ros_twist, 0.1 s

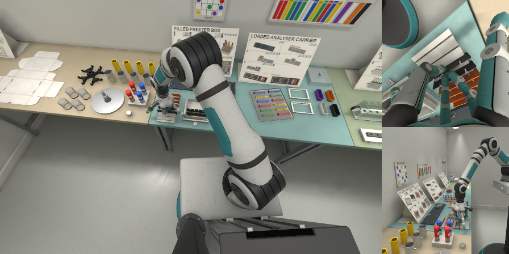R 539 306 46, 0 0 -100, 99 -16 0, 12, tips 0 -14 146, 110 -36 132, 9 11 147, -8 11 147, -111 -36 131. Base. Camera 6 186 855, 45 -2 -89, -5 -100 0

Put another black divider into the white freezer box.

twist: {linear: {x: 0.001, y: 0.000, z: -0.015}, angular: {x: 0.00, y: 0.00, z: 0.00}}
gripper: {position: 0.003}
thumb: {thumb_x: 0.000, thumb_y: 0.000, thumb_z: 0.000}
index: {index_x: 0.000, index_y: 0.000, index_z: 0.000}
middle: {middle_x: 0.000, middle_y: 0.000, middle_z: 0.000}
ring: {ring_x: 0.000, ring_y: 0.000, ring_z: 0.000}
little: {little_x: 0.000, little_y: 0.000, little_z: 0.000}
cmd_vel: {linear: {x: 0.000, y: 0.000}, angular: {z: 0.00}}
